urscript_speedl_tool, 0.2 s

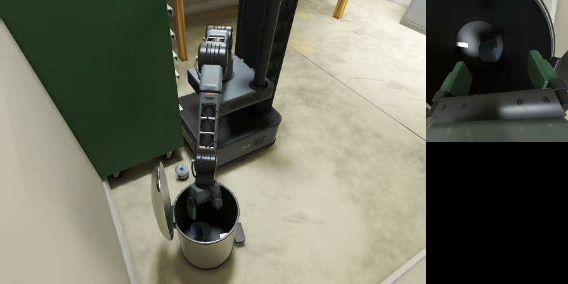R -25 834 400, -4 89 -45, -81 -29 -51, 94. Camera 1198, 1 76 65, 100 -1 0

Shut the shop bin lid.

speedl(in_tool([0.003, 0.004, -0.008, 0.00, 0.00, 0.00]), a=5)
rq_move(0)
